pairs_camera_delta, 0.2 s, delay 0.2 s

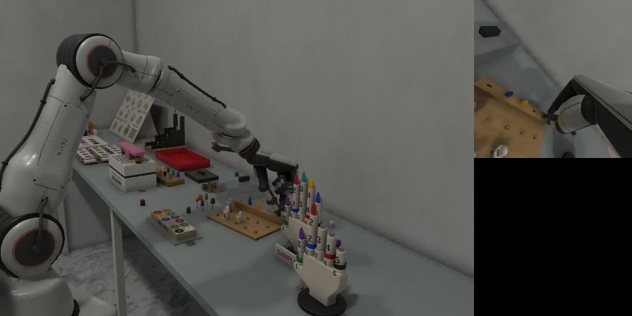R 125 141 1203, 19 98 8, 82 -21 53, 0, tips 21 57 176, 23 77 178, 9 62 99, -14 57 89, -30 57 80. Base. Camera 508, 2 -97 -26

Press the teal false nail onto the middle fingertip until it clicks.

position x=-8 y=-35 z=-4 rotation rx=+0.1 ry=+0.0 rz=+0.0 grip=+1 thumb thumb_x=+1 thumb_y=+7 thumb_z=-2 index index_x=+1 index_y=-7 index_z=-3 middle middle_x=+0 middle_y=+0 middle_z=-6 ring ring_x=+0 ring_y=+1 ring_z=-5 little little_x=+0 little_y=+1 little_z=-4 | base forward=+0 left=+0 turn_left=+0.0
